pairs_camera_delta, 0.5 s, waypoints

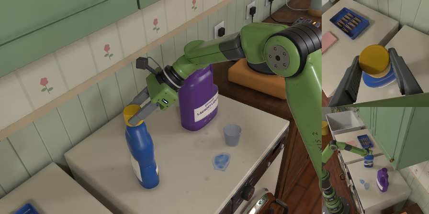R -79 24 775, -71 63 33, -17 -60 78, 48. Camera 735, -11 -78 -61

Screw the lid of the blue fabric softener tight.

position x=+1 y=+5 z=+7 rotation rx=+1.9 ry=+17.3 rz=+12.9 grip=-14
